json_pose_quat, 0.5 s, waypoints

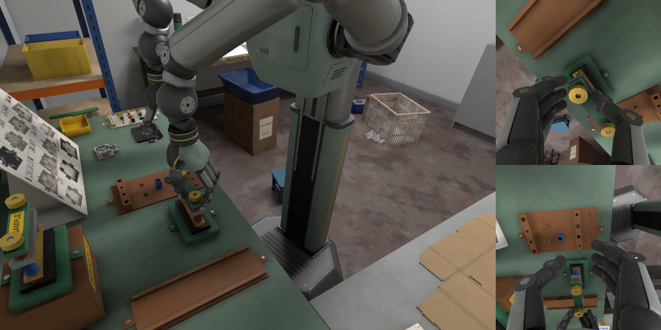R 423 -144 184, 0 -1 -100, -98 21 0, 39, tips 0 -29 145, 23 28 147, 0 28 147, -23 28 147. L 491 86 139, -3 4 -100, 62 -78 -5, 36, tips 0 28 145, 23 -25 146, 0 -26 147, -23 -25 146. Base. Camera 750 564 600, -54 -61 -58, -75 66 0
{"right": {"position": [0.423, -0.144, 0.184], "rotation": [0.001, 0.627, -0.779, 0.003], "gripper": 0.039, "thumb": [0.000, -0.029, 0.145], "index": [0.023, 0.028, 0.147], "middle": [0.000, 0.028, 0.147], "ring": [-0.023, 0.028, 0.147]}, "left": {"position": [0.491, 0.086, 0.139], "rotation": [0.023, -0.943, -0.331, 0.005], "gripper": 0.036, "thumb": [0.000, 0.028, 0.145], "index": [0.023, -0.025, 0.146], "middle": [0.000, -0.026, 0.147], "ring": [-0.023, -0.025, 0.146]}, "base": [0.000, 0.000, 0.000]}

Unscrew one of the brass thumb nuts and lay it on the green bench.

{"right": {"position": [0.423, -0.144, 0.185], "index": [0.023, 0.027, 0.147], "middle": [0.000, 0.027, 0.147], "ring": [-0.023, 0.027, 0.147]}, "left": {"position": [0.490, 0.086, 0.140], "rotation": [0.022, -0.968, 0.249, -0.001], "thumb": [0.000, 0.028, 0.144], "middle": [0.000, -0.026, 0.146]}}
